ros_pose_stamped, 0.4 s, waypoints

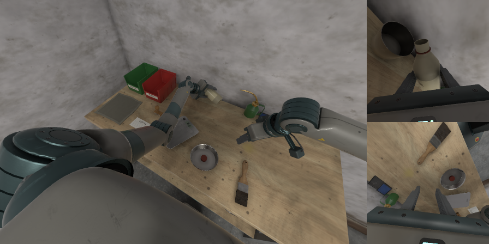R 506 -34 225, 22 20 -95, -68 73 0, 52. L 880 266 77, 74 -40 -54, 41 -38 83, 65. Camera 122 40 724, 52 32 -79, 52 -85 0
right_pose: {position: {x: 0.5062, y: -0.0341, z: 0.2254}, orientation: {x: -0.362, y: 0.920, z: 0.055, w: 0.142}}
right_gripper: {position: 0.0522}
left_pose: {position: {x: 0.8796, y: 0.2664, z: 0.0765}, orientation: {x: 0.784, y: 0.397, z: 0.274, w: 0.391}}
left_gripper: {position: 0.0652}

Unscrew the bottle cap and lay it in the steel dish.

right_pose: {position: {x: 0.5067, y: -0.0346, z: 0.2244}, orientation: {x: -0.362, y: 0.920, z: 0.055, w: 0.142}}
left_pose: {position: {x: 0.8787, y: 0.2664, z: 0.0780}, orientation: {x: 0.784, y: 0.397, z: 0.274, w: 0.392}}
left_gripper: {position: 0.0605}
